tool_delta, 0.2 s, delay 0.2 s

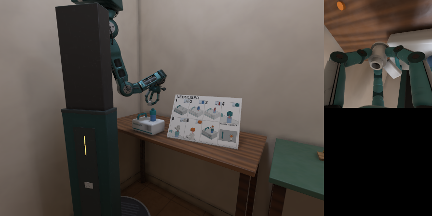R -90 198 1240, -34 93 17, 7 20 -98, 27, tips 0 -21 151, 20 12 151, -18 10 151. Base. Camera 392, 0 20 98, 100 -1 0

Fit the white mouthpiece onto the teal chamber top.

R503596460513503555485t500530482i463479472m537479470 B500500500
